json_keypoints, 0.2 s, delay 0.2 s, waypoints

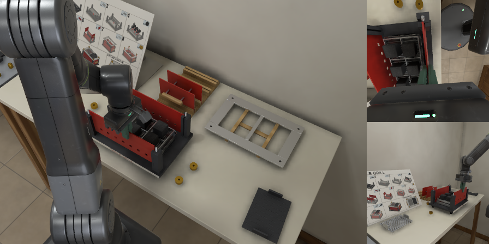R 350 131 138, 0 0 -100, -100 -1 0, 3. Base. Camera -95 -343 984, 53 33 -78, 55 -84 2
{"arm": {"points": [349.9, 130.2, 257.7, 361.7, 130.8, 137.8, 338.8, 130.6, 137.7]}, "base": [0.0, 0.0, 0.000]}

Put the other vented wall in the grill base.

{"arm": {"points": [350.5, 129.8, 240.5, 360.5, 131.2, 120.5, 340.5, 130.9, 120.5]}, "base": [-0.1, 0.5, 0.000]}
